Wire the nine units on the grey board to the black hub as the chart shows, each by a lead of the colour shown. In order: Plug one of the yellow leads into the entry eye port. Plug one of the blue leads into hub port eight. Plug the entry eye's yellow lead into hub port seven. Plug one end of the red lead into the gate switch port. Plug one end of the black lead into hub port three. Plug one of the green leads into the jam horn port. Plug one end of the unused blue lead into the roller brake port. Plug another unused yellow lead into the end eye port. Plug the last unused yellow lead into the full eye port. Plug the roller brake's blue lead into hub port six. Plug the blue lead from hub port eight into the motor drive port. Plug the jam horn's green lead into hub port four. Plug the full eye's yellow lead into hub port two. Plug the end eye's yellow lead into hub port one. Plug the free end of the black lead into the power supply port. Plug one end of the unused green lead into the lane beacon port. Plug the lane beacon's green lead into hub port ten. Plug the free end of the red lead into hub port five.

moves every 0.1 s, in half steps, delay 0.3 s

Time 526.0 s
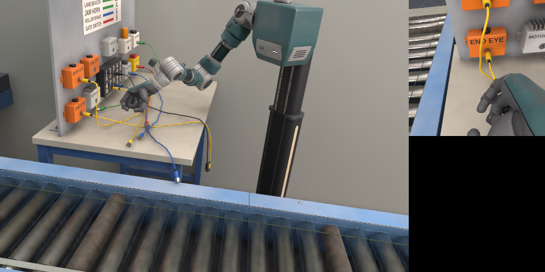C525 R444631561484578440407509537013t517527607i517566608m506543574r490540566l478539559e509617654

R502538494510462507500
R502538494508464506500
R503540492505476504500
R506542492
R506528495502498501500
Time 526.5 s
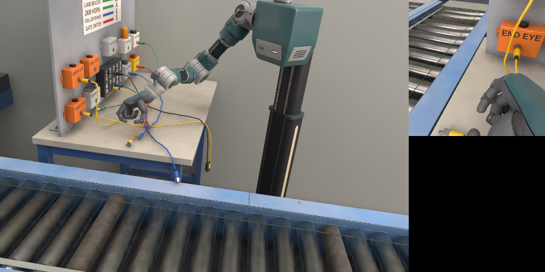C525 R444642559498583444400501505013t517527607i517566608m506543574r490540566l478539559e504612661

hold
R503498500499500502500
hold
hold
R502524471500506500500
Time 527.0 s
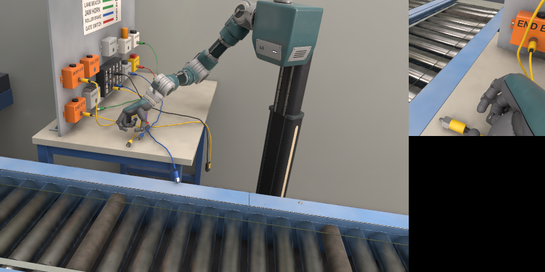C525 R445648558500583445400500500013t517527607i517566608m506543574r490540566l478539559e505613661

R501546446500512500500
R504550452500510500500e514520443
R503538480
R502522501
hold
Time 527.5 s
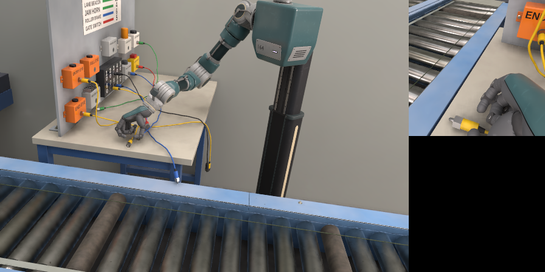C525 R445655550497583444400500505013t517527607i517566608m506543574r490540566l478539559e508616652

hold
hold
R507498500t500503500i500497500
R509496502t500505500i500495500
Ri500495500
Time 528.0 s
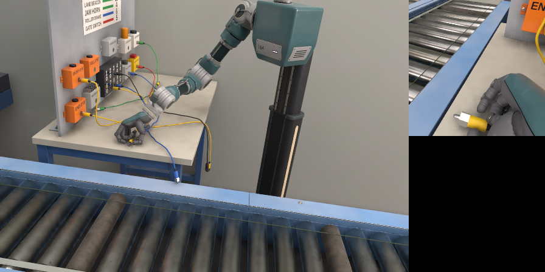C525 R444658550497583444400500506013t518527607i518566608m506543574r490540566l478539559e508617651

Ri501495500
Rt500502500i501495500
Ri501495500
Rt500500499i500497499
Rt501506496i501493496m500500498r500500498l501500498
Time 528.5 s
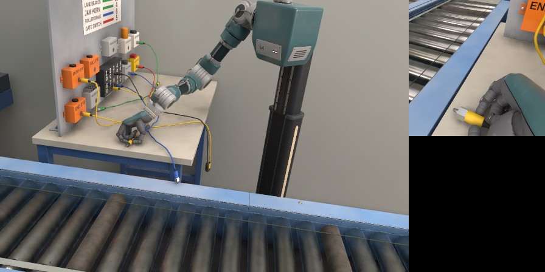C525 R445657551497583444400500506005t517532607i518560608m506543574r490540566l478539559e508617652

Rt501512494i502489493m500500497r500500497
Rt501512494i502488493m500500497l501500497
Rm500500497r500500497
Rm500500497r500500497l501500497
Rm500500497
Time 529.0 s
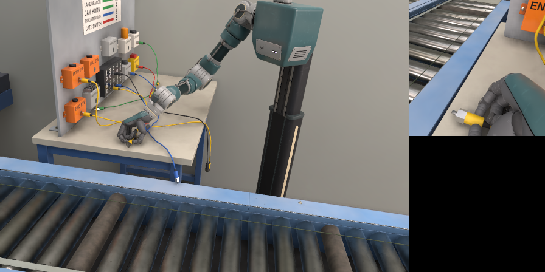C525 R445657551497583444400500506002t517533606i518557608m506543571r490540563l479539557e508617652

Rm500500497r500500497l500500498
R503498500m500500497l500500498
R503492500t502516492i503484490m500500497r500501497l500501498
R502476504t504525484i506476482m500501498
R498454509500504500500t505529478i507472476m500501498l500501499
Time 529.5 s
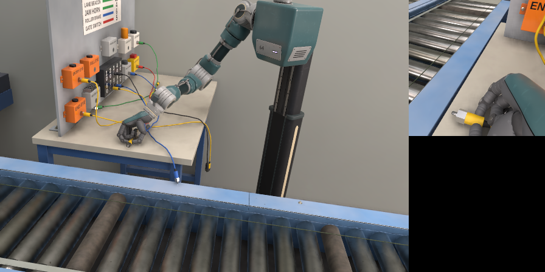C525 R445657551497583444400500506002t517534606i518558608m507543567r490540559l479539554e508617652

R492422517496518502500t505530477r500501499l500501499
R487400523490530503500i507471475m500501498e499498502
R484392528488536503500r500501499l500501499e496498495
R475392529488538503500t505529478r499501499e490496487
R473394529489536502500
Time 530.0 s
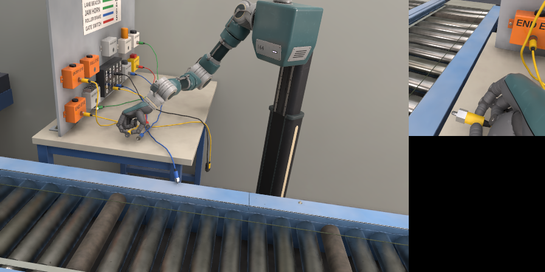C525 R443643554490581442401500517001t517535606i518558608m507545564r490541557l478541552e508616653

R470394530487536500500
R470394533486536499500
R472398537485536496500e475486466
R476404545486538495500e473482469
R481414551486538492500e475482473
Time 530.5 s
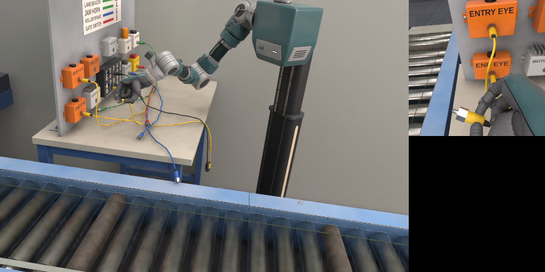C525 R435615562470574440412503547001t517536606i518558608m507545563r490542556l478542551e505615647

R488428562486536492500
R495446572487536490500
R502466580486536489500
R508484582487536487500
R511498581488534486500e508506516
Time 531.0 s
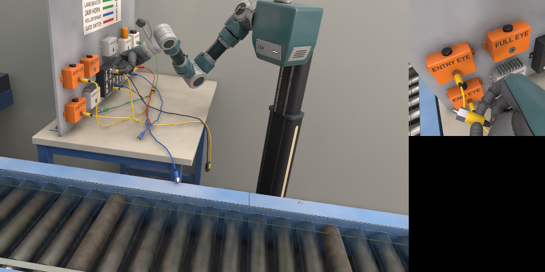C525 R430595577456569443433517572001t517536606i518558608m507545563r490542556l478542551e500612642

R508506579489534484500
R503516575489536484500
R495522566489536484500e520514480
R483530552491534483500e521516456
R471538538491534483500e513508447
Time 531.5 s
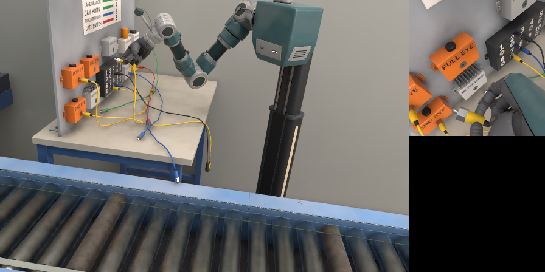C525 R430594598448569450461533586001t517536606i518558608m507545563r490542556l478542551e503613645

R459538527492536484500e496494452
R450534520493536482500
R441532515493534482500
R442530511494528485500
R457520507498516493500
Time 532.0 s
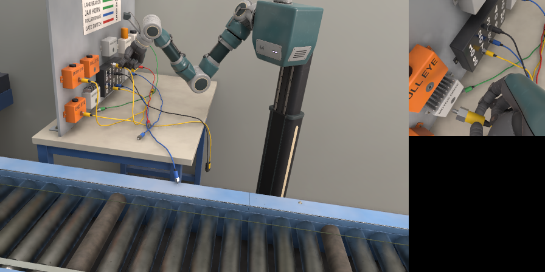C525 R421604609445573460495544589001t517536606i518559608m507545563r490542556l478542551e504614633

R475510503
R486504505
R492502501
R497502500
hold
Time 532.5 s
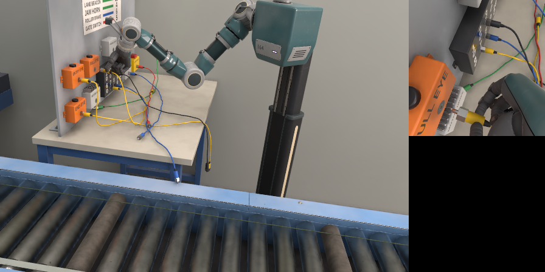C525 R410609611445576466509547588001t517536606i518559608m507545563r490542556l478542551e498609629

R503498500
hold
hold
hold
hold
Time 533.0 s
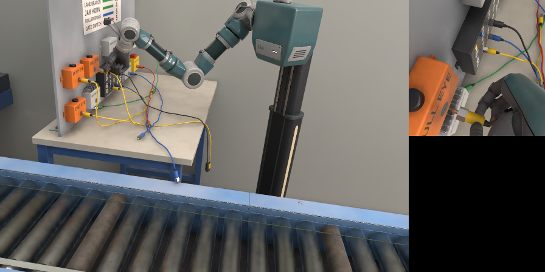C525 R409609611445576466509547588001t517536606i518559608m507545563r490542556l478542551e498609629

hold
hold
hold
hold
hold
